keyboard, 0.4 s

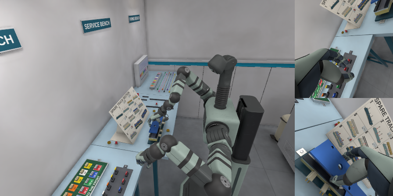R 12 735 920, 1 100 0, -97 0 23, 53, tips 13 6 105, 20 72 105, 5 71 105, -8 36 47. L -53 691 550, 0 100 0, 76 0 -65, 24, tips 13 -21 104, 19 -57 105, 5 -57 105, -8 -34 55. Base. Camera 842, -3 48 88, 100 6 0

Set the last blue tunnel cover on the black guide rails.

R> a1 f4 s3 x14 L> w1
